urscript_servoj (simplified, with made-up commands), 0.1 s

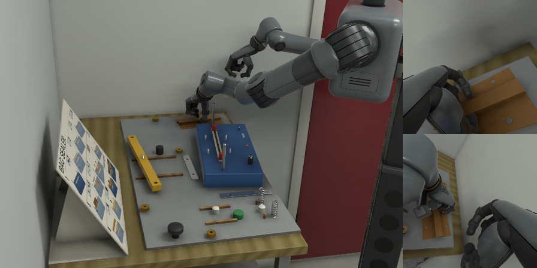R joints 2 51 -19 132 25 -78 44, 499 -252 185, -1 0 -100, 100 0 -1, 4, tips 17 32 108, 25 61 109, 6 44 75, -13 40 66. L joints 54 -2 -67 47 32 -41 32, 623 -160 19, -1 0 -100, -80 60 1, 17, tips 18 -23 107, 26 -69 109, 6 -44 75, -13 -40 66. Torso joints 791. Base. Camera 8 1547 840, 30 -85 -44, -94 -35 3
right: servoj([0.0282, 0.8959, -0.3264, 2.3035, 0.4422, -1.3553, 0.7650])
right: rq_move(246)
right: set_thumb([0.017, 0.032, 0.108])
right: set_index([0.025, 0.061, 0.109])
right: set_middle([0.006, 0.044, 0.075])
right: set_ring([-0.013, 0.040, 0.066])
left: servoj([0.9391, -0.0296, -1.1723, 0.8199, 0.5634, -0.7093, 0.5511])
left: rq_move(211)
left: set_thumb([0.018, -0.023, 0.107])
left: set_index([0.026, -0.069, 0.109])
left: set_middle([0.006, -0.044, 0.075])
left: set_ring([-0.013, -0.040, 0.066])
set_torso([0.791])
set_base([0.000, 0.000, 0.0000])

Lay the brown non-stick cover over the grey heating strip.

right: servoj([0.0290, 0.8960, -0.3264, 2.3045, 0.4425, -1.3566, 0.7654])
right: rq_move(245)
right: set_middle([0.006, 0.044, 0.074])
right: set_ring([-0.013, 0.041, 0.066])
left: servoj([0.9632, -0.0276, -1.2397, 0.7910, 0.6041, -0.6684, 0.5838])
left: rq_move(210)
left: set_ring([-0.013, -0.041, 0.067])
set_base([0.000, 0.000, -0.0006])
